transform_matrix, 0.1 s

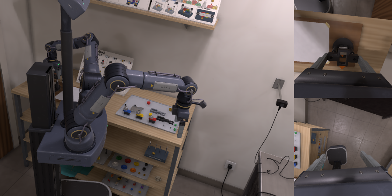R 528 -188 360, 0 0 -100, 0 -100 0, 110. L -283 596 129, -1 0 -100, -94 33 0, 93. Base. Camera 272 -1218 1136, 7 85 -52, 99 -1 13
right matrix: 1.000 -0.001 0.000 0.528 -0.001 -1.000 -0.002 -0.188 0.000 0.002 -1.000 0.360; gripper: 0.110
left matrix: -0.334 -0.943 -0.006 -0.283 -0.943 0.334 -0.005 0.596 0.007 0.004 -1.000 0.129; gripper: 0.093
base: 0.000 0.000 0.000

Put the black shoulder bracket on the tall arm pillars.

right matrix: 1.000 -0.001 0.000 0.527 -0.001 -1.000 -0.001 -0.188 0.000 0.001 -1.000 0.360
left matrix: -0.333 -0.943 -0.005 -0.283 -0.943 0.333 -0.005 0.596 0.006 0.003 -1.000 0.125; gripper: 0.081
base: 0.000 0.000 -0.001
